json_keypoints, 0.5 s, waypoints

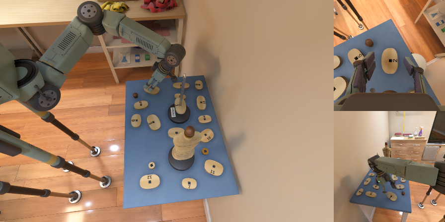R 678 -23 853, -31 37 -87, 78 63 -1, 74. Base. Camera 465 -552 1518, 26 44 -86, 87 -49 1
{"arm": {"points": [715.1, -67.3, 958.2, 641.1, -52.0, 853.9, 714.0, 7.0, 853.0]}, "base": [0.0, 0.0, 0.000]}

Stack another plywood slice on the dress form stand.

{"arm": {"points": [714.8, -66.8, 912.0, 641.0, -51.7, 807.4, 713.2, 8.1, 807.2]}, "base": [-0.1, 0.1, 0.000]}
